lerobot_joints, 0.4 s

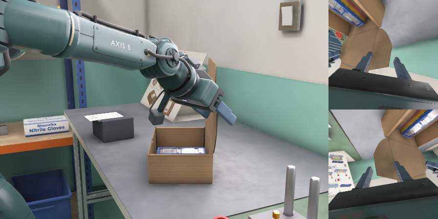R joints 94 34 -107 84 84 -25 15, 646 -76 175, 58 53 -62, -66 75 2, 62. L joints 81 51 -89 79 110 -32 -29, 651 220 173, 59 -56 -58, 68 73 -2, 62. Torso joints 339. Base. Camera 555 -816 358, -3 97 -22, 100 3 -1
{"right_j1.pos": 94.1, "right_j2.pos": 34.3, "right_j3.pos": -107.3, "right_j4.pos": 83.5, "right_j5.pos": 84.4, "right_j6.pos": -24.6, "right_j7.pos": 14.8, "right_grip.pos": 56, "left_j1.pos": 80.9, "left_j2.pos": 51.4, "left_j3.pos": -88.8, "left_j4.pos": 79.2, "left_j5.pos": 109.8, "left_j6.pos": -32.1, "left_j7.pos": -29.0, "left_grip.pos": 56, "t1.pos": 339.2, "forward.pos": 0.0, "left.pos": 0.0, "turn_left.pos": 0.0}

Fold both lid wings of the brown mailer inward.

{"right_j1.pos": 96.2, "right_j2.pos": 31.0, "right_j3.pos": -111.0, "right_j4.pos": 85.4, "right_j5.pos": 68.5, "right_j6.pos": -27.6, "right_j7.pos": 38.2, "right_grip.pos": 34, "left_j1.pos": 87.1, "left_j2.pos": 50.5, "left_j3.pos": -99.4, "left_j4.pos": 84.4, "left_j5.pos": 95.1, "left_j6.pos": -24.4, "left_j7.pos": -6.5, "left_grip.pos": 34, "t1.pos": 338.5, "forward.pos": 0.0, "left.pos": 0.0, "turn_left.pos": 0.0}
